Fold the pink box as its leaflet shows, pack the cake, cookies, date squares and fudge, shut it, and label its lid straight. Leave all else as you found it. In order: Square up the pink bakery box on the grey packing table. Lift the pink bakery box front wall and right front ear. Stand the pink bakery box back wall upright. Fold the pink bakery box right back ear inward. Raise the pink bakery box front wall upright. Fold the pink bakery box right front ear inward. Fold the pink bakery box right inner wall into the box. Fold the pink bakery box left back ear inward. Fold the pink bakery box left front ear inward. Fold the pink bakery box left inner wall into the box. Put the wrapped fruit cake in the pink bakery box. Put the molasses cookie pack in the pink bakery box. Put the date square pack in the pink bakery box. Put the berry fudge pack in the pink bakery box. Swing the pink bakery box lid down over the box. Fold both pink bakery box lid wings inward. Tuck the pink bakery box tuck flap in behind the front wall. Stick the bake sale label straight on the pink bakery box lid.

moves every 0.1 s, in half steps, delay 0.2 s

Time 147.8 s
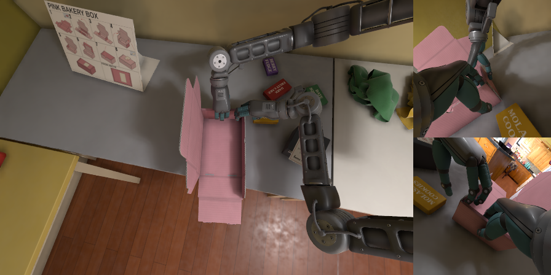C571 R503679337500600499503499400005t515541623i521561626m504561626r487559622e585620377 L525672330460591506590541487051t515490624i521433624m504416625r488416622e571644232

Li500490501
Li500489500
Li501490500
Rt502517493i500489496m500496499 L500486500t500502500i501489500m500498500r500498500
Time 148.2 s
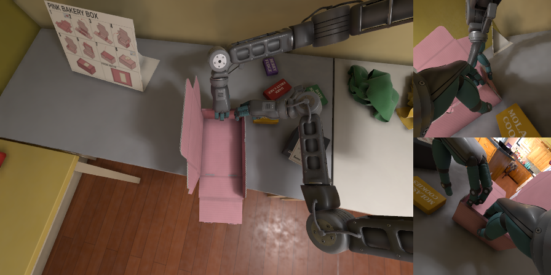C571 R503679337500600499503499400005t515540624i521561626m504561626r487559622e585620377 L525672330460591506590541487054t515490624i521425625m504416625r488416622e571643232

Rt504528486i499483493m500492497r501496499 L500462500i501490500
R500500500500506500500t505531483i499480492m501491497 L498458499i500494500
R500500500500516500500t504531483m501491496r501495499 L500478497500502500500i499500500
R503500500500524500500 L499494494500504500500
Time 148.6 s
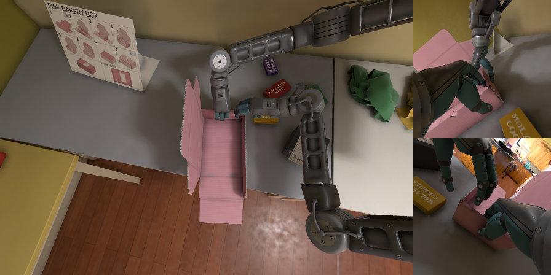C571 R503679336500600499503499400004t515541623i520561626m504560626r487559622e584620377 L525667330460591506590541487063t515491624i522413625m504414625r488414622e570643232

R501502498500526500500r500495498 L499500492i500503500
R501500498500528500500r500494498 L498498493500504500500
R500500500500528500500 L499498494500504500500
R500500500500520500500
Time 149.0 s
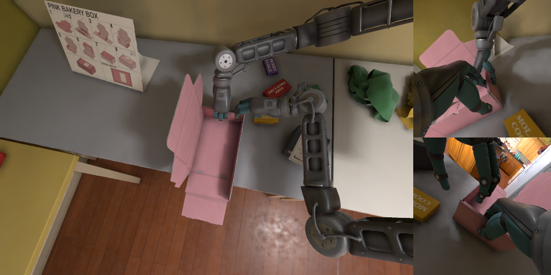C571 R503679336500600500483499401003t515542623i520561626m504560626r487558622e590625381 L525665329460591507590541484063t515492624i521414625m504414625r488414622e570642230

L500500497500502500500
R500500500500502500500
R500500500
hold
